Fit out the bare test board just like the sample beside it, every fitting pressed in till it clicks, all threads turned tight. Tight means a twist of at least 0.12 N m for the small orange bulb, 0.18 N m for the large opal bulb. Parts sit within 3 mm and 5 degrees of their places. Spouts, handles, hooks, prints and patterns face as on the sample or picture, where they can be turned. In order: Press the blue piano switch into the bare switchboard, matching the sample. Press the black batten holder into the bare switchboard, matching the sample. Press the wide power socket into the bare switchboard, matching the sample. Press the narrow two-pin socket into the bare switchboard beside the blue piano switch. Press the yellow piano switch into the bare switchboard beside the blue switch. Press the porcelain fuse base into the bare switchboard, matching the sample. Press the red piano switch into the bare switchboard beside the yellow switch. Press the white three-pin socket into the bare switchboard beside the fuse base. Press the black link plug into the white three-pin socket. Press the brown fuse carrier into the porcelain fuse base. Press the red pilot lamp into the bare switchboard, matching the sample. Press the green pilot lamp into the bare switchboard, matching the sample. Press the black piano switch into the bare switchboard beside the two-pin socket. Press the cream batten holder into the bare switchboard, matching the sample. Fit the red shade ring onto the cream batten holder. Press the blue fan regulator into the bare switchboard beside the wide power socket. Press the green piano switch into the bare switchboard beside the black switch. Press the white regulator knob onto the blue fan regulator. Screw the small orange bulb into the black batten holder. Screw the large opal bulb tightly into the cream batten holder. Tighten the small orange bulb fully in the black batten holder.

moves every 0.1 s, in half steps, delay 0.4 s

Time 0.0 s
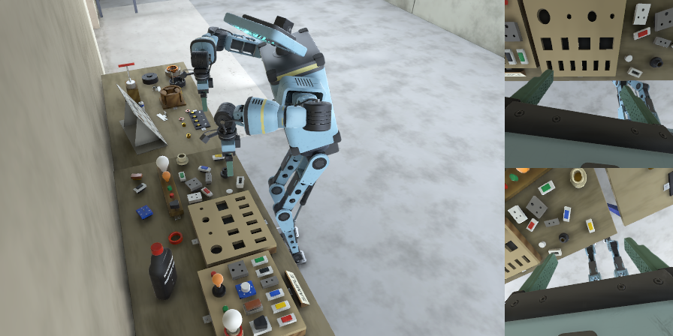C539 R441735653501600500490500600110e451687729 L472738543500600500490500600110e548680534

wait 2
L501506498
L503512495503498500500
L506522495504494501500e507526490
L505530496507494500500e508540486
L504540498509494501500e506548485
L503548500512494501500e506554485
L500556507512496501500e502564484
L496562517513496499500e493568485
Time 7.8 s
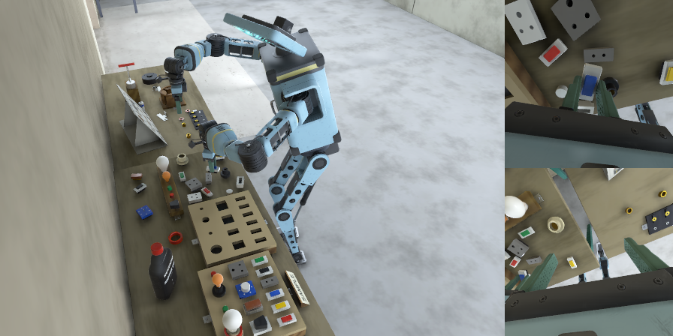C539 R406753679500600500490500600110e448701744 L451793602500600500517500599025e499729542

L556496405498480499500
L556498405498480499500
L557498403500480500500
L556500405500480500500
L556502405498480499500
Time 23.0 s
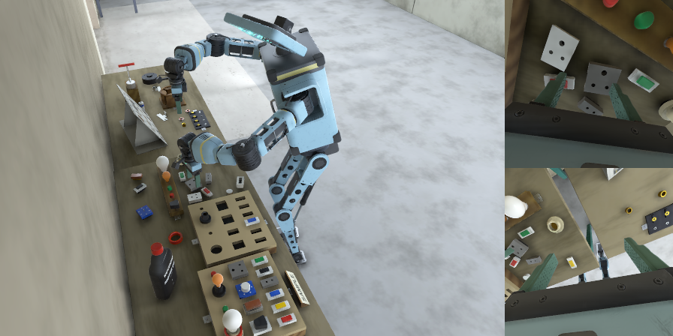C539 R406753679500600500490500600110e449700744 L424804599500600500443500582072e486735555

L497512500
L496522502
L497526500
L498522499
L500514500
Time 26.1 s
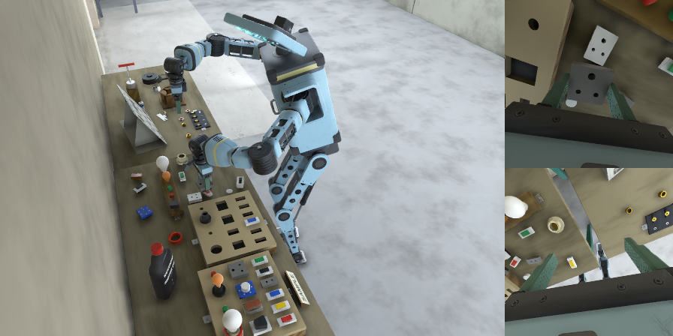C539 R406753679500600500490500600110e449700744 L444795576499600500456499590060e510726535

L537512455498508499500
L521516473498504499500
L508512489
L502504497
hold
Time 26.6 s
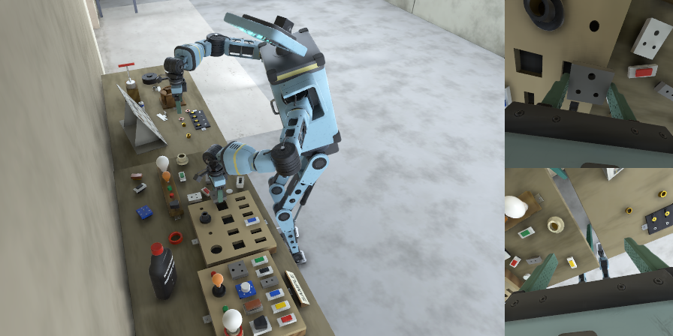C539 R406753679500600500490500600110e449700744 L458796559500600500466500594060e527721529

hold
L500506500500502500500
L499514502
L499520502500502500500
L500520500
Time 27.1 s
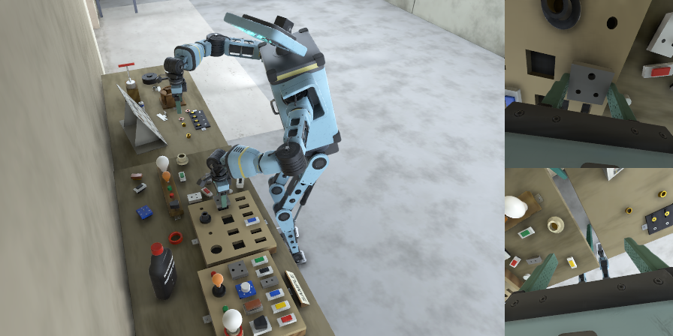C539 R406753679500600500490500600110e449700744 L460798557500600500467501594060e528721529

L500520500
L500520500
L500518500
L502524501
L502524501
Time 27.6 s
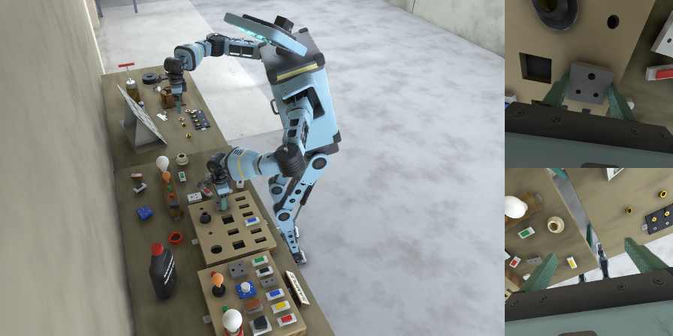C539 R405753679500600500490500600110e449700744 L460803557500600500469500595060e527723529

hold
hold
hold
L502510501
L502498501
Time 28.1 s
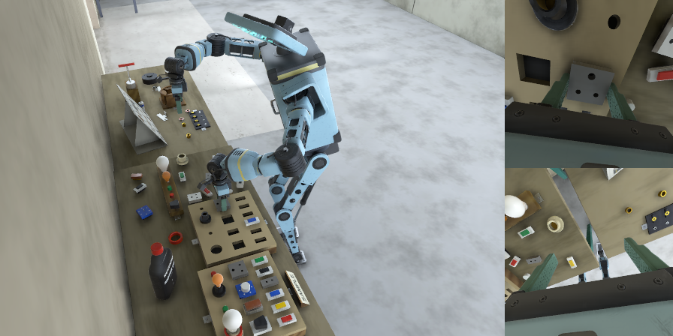C539 R406754680500600500490500600110e449701743 L460803557500600500468500595060e527723529

L502496501
hold
hold
hold
L500498500500500500500
hold
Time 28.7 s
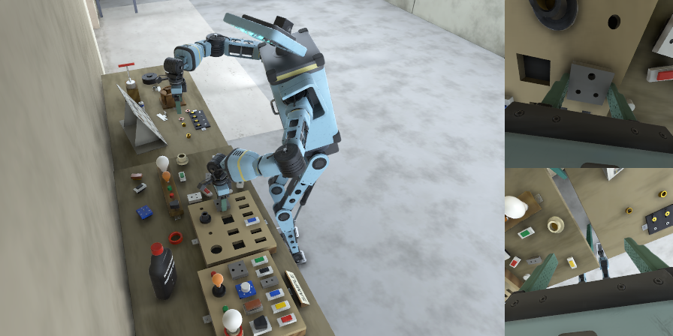C539 R405753679500600500490500600110e448700744 L460803557500600500468500595060e527723529

hold
hold
L500500500
hold
hold
hold
L500500500500500500510
L500500500500500500508
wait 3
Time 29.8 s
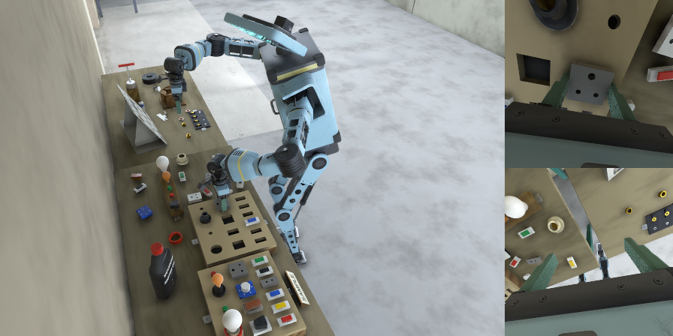C539 R406753679500600500490500600110e449700744 L460803557500600500468500595060e527723529

L502488501
L500470503
L494450518500502500500
L487438540500506500504
L476448564501508498500
L470470584501510498500
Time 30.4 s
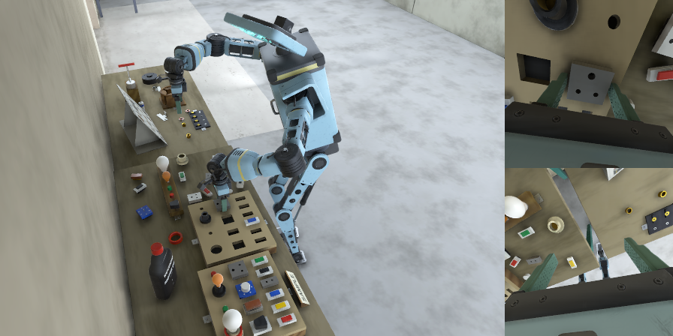C539 R405753679500600500490500600110e449700744 L460800557500600500468500595068e528722529

L467494594500512500500
L464506595500512500500e422520530
L464516595500512500500
L467524592500512500500
L468532593500512500500
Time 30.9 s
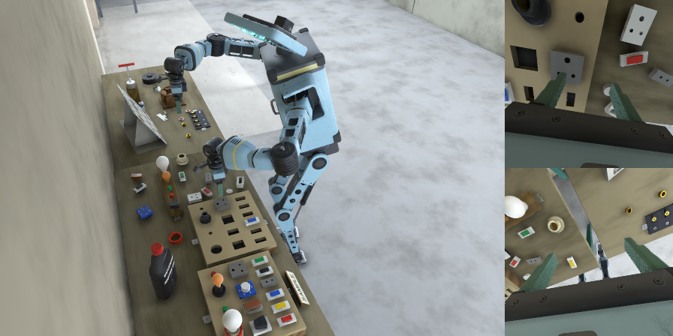C539 R406753679500600500490500600110e449700743 L455790572500600500475500597072e517724532

L468538590500512500500
L473544584500512500500
L476548571502510501500
L482544553502506501500e465522539
L489538529
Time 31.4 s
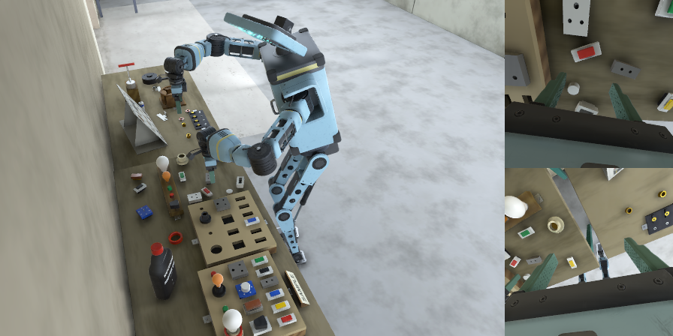C539 R406753679500600500490500600110e449700743 L445797600501600500487501599072e497732544

L495524511
L500512503500502500500
hold
hold
L500502500
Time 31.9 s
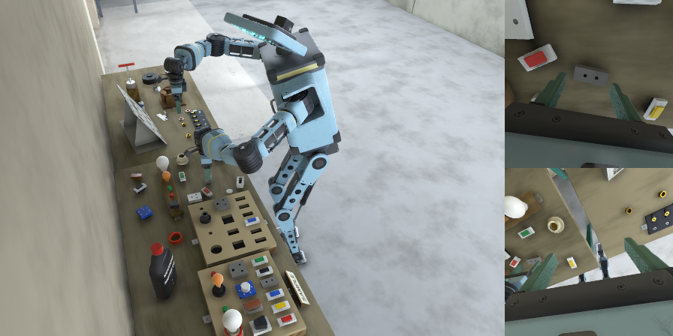C539 R405753679500600500490500600110e449700743 L441807612501600500492500600072e489738553

L498512499
L498524499500498500500
L498526499
L500524500
L500514500
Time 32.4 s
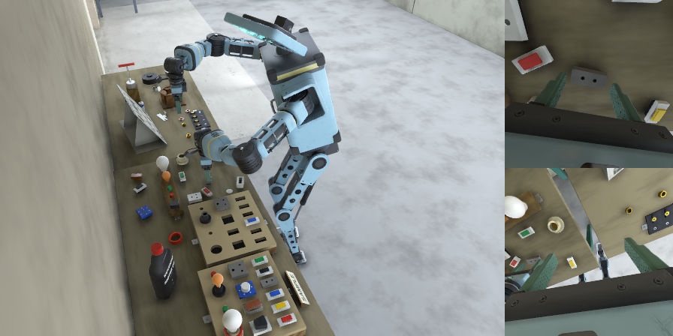C539 R406753679500600500490500600110e449700743 L441808612500600500493500600072e489739553

hold
hold
L500500500500500500460
L500500500500500500460
L500500500500500500460
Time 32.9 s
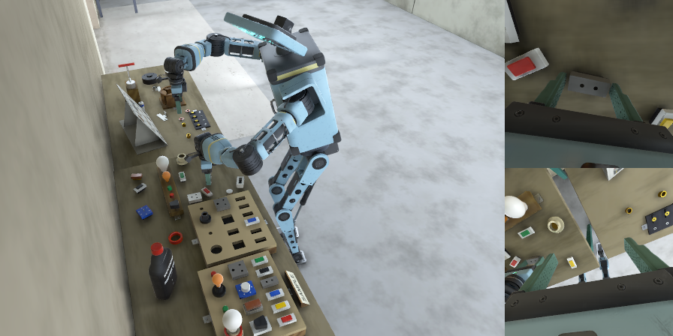C539 R406753679500600500490500600110e449700743 L440813612500600500492500600072e489741554

L500500500500500500490
L500500500500500500490
L500500500500500500490
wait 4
L503482495500502500500
L508462489500506500500
L519446469500518500500
L536440449500528500500
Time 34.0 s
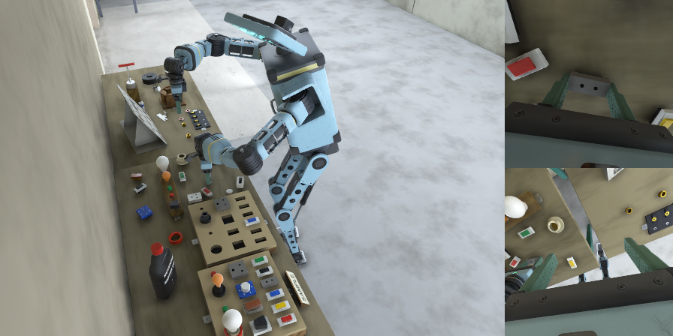C539 R405753679500600500490500600110e449700743 L441813612501600500492500600059e489741554

L546444435500536500500
L552454427501540498500
L554462423501542498500
L554468421500544500500e579456451
L554474421498544499500
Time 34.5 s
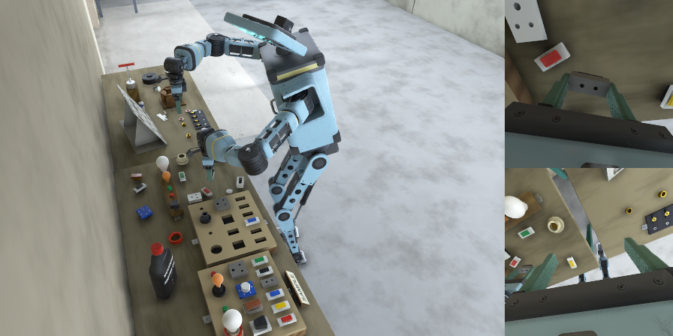C539 R406753679500600500490500600110e449700743 L449799600500600500515500599059e498733544

L556478417498546499500
L558484418500546500500
L559490417500546500500
L560494415498546499500
L557500416498546499500
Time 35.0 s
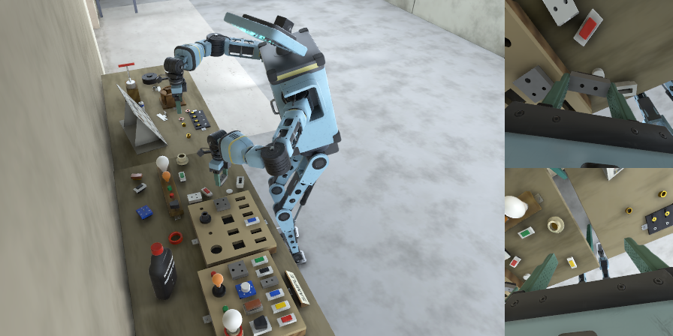C539 R405753679500600500490500600110e449700744 L462792580500600500550500587059e520723531

L556506417500548500500
L556512417500548500500
L554520423500542500500
L546526435498536499500
L531528456498526499500
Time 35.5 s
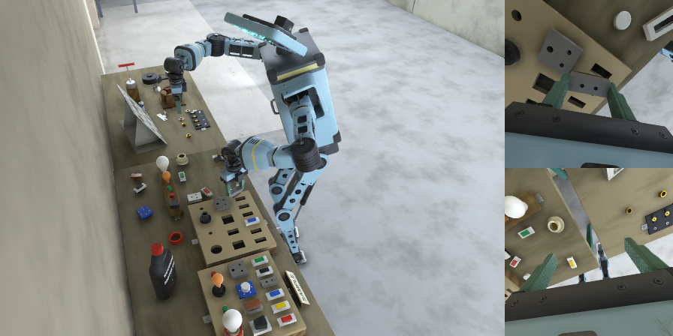C539 R405753679500600500490500600110e449700744 L477791558500600500582500558059e545714527

L515526476500514500500
L506516492
L502506497
L500500500
hold
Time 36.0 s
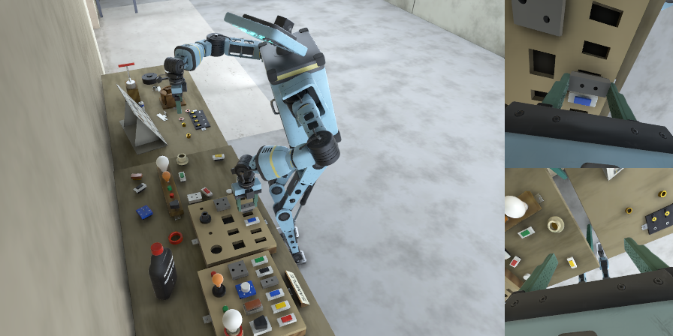C539 R405753679500600500490500600110e449700744 L488798543500600501595500532059e556710528

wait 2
L500508500
L499516502
L499520502
L498520499
L500520500
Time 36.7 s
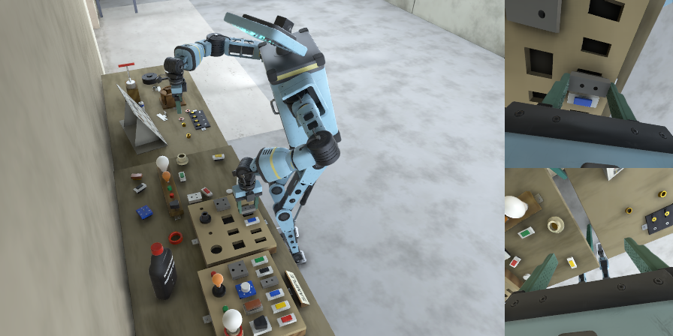C539 R406753679500600500490500600110e449700743 L488799543500600500595500533059e556710528

L500520500
L500520500
L501526498
L501528498501502498500
hold
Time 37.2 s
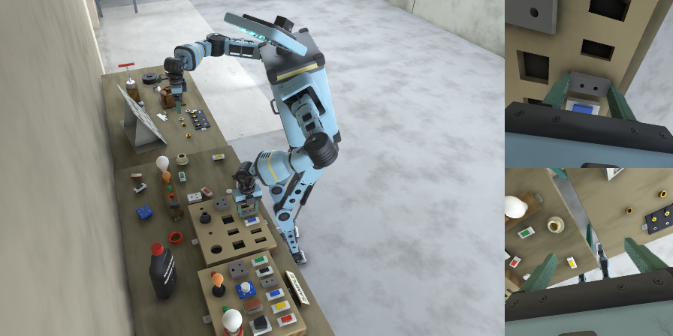C539 R406753679500600500490500600110e449700743 L487803543500600500595500533059e553711528

hold
L500512500
L500500500
L500498500
L500496500
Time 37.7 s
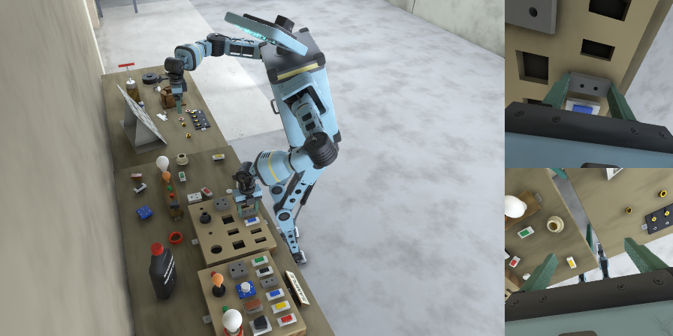C539 R406754680500600500490500600110e449701743 L487803543500600500595500533059e553711528

hold
hold
L500500500500500500500
hold
hold
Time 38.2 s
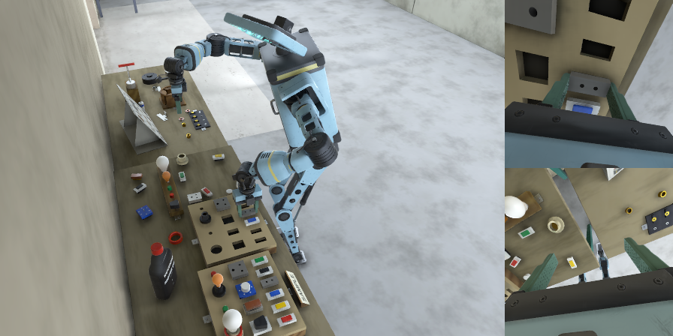C539 R406753679500600500490500600110e449700744 L487803543500600500595500533059e553711528

hold
L500500500500500500510
L500500500500500500508
L500498500
L502482501
L499462504500502500500
L490448525
L482446553500502500505
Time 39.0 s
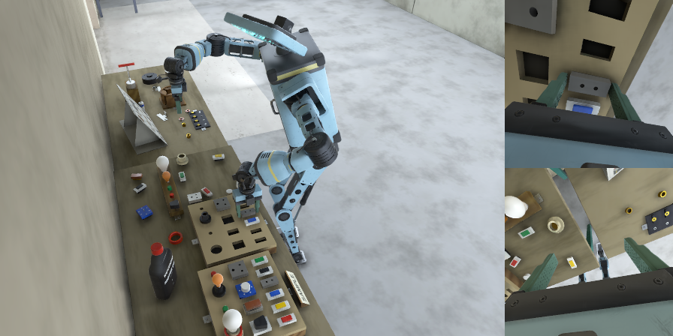C539 R405753679500600500490500600110e449700744 L487803543500600500595500533067e553711528

L473462579500504500500
L466488596
L463506604501504498500
L463512604501504498500
L464514607500504500500
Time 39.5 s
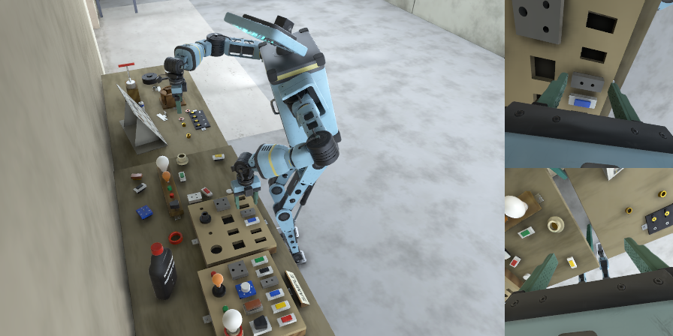C539 R406753679500600500490500600110e449700743 L485792551500600500595500531072e552711528

L465514605500504500500
L464514607500504500500e397544525
L462514605500504500500e392540534
L463514604502504501500
L466514603502504501500
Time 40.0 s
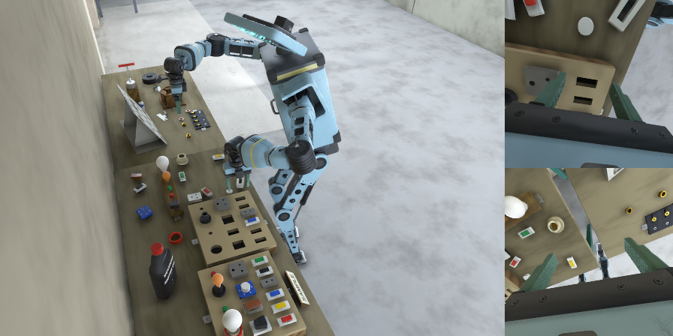C539 R406753679500600500490500600110e449700743 L475794581501600500596499527072e529723529

L465514605500504500500
L463514604500504500500
L465514605500506500500
L465514605
L465514605502504501500e426524587
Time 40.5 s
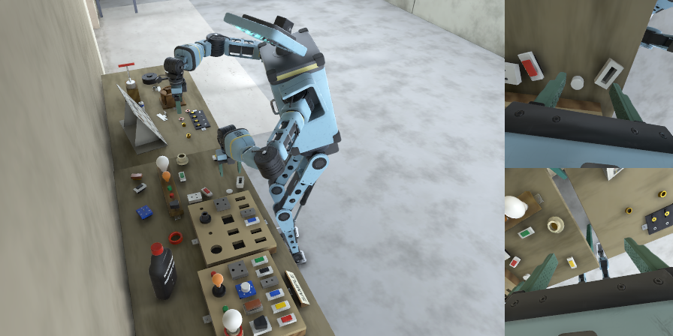C539 R406753679500600500490500600110e449700744 L465798610500600500597500524072e501735542

L466514603502504501500e435518589
L465516598500504500500
L470522591500504500500
L477526570
L484524543502502501500
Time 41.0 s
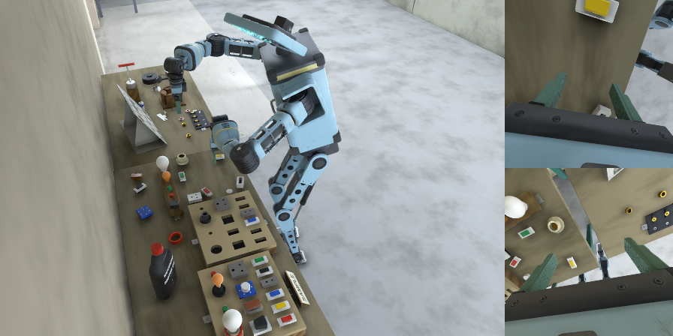C539 R405753679500600500490500600110e449701744 L457801635500600500598500520072e481743565

L492516519
hold
hold
hold
L500512500
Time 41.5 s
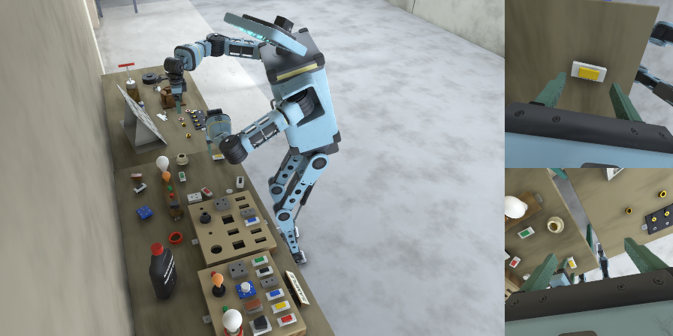C539 R405753679500600500490500600110e449700744 L450807654500600500598500517072e474747580

L499524502
L499528502
L500524500
L500514500
hold
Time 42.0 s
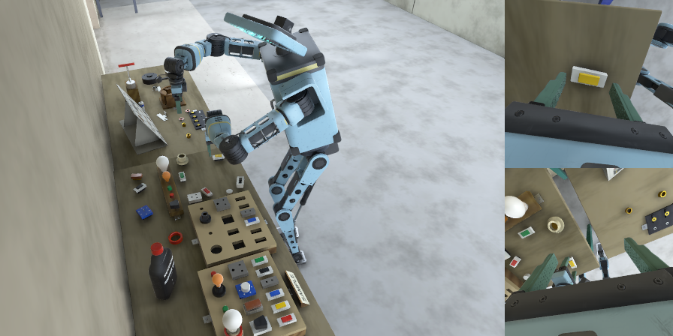C539 R406753679500600500490500600110e449700744 L450811654500600500598500517072e474748581

hold
L500500500500500500460
L500500500500500500460
L500500500500500500460
L500500500500500500490
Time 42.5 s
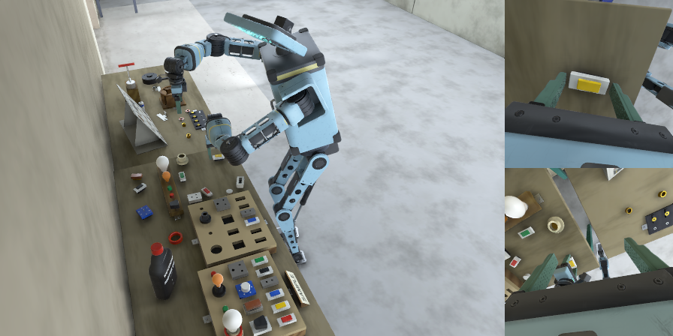C539 R406753679500600500490500600110e449700744 L450813654500600500598500517072e475750581

L500500500500500500490
L500500500500500500490
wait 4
L504482491
L507464476500498500500
L517454446
L528454422500498500500
L533458408500496500500e541466411
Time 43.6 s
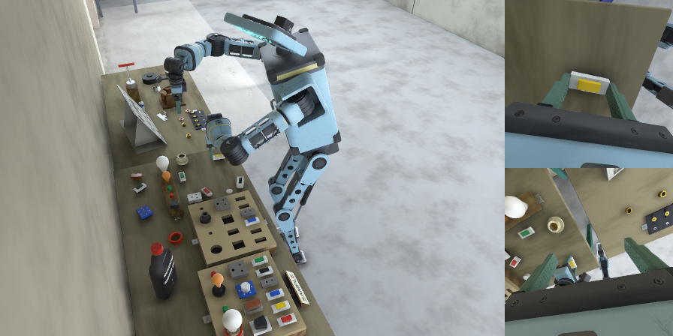C539 R405753679500600500490500600110e449701744 L450813654500600500599500517059e475749580

L535466402e548464412
L535470399498498499500e560466412
L536474398498496499500e569466417
L533474398
L535478399500496500500
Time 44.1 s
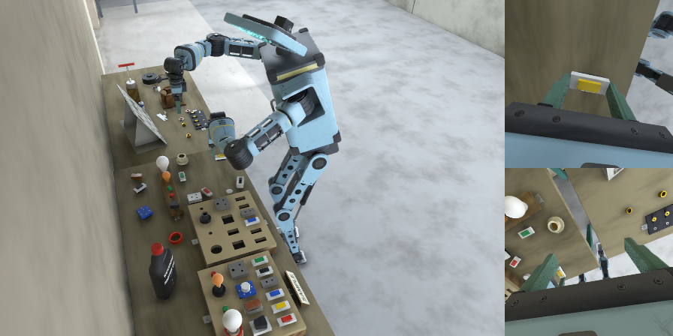C539 R406753679500600500490500600110e449700744 L457800633499600500598500520059e484741560

L535480399
L537482396498496499500
L536484398
L537486396500496500500
L536488398
